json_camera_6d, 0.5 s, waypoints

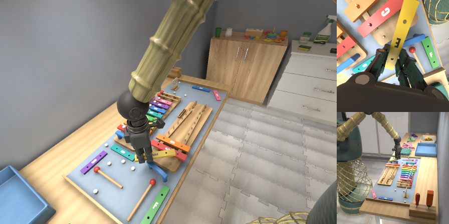R -85 157 567, 5 77 64, 16 63 -76, 25. Base. Camera 581, -5 -77 -64
{"arm": {"position": [-0.085, 0.157, 0.567], "rotation": [0.987, -0.134, 0.091, 0.156, 0.627, -0.763], "gripper": 0.025}, "base": [0.000, 0.000, 0.000]}

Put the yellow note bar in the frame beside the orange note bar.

{"arm": {"position": [-0.025, 0.096, 0.639], "rotation": [0.892, 0.253, -0.375, -0.449, 0.593, -0.668], "gripper": 0.018}, "base": [0.000, 0.000, 0.000]}
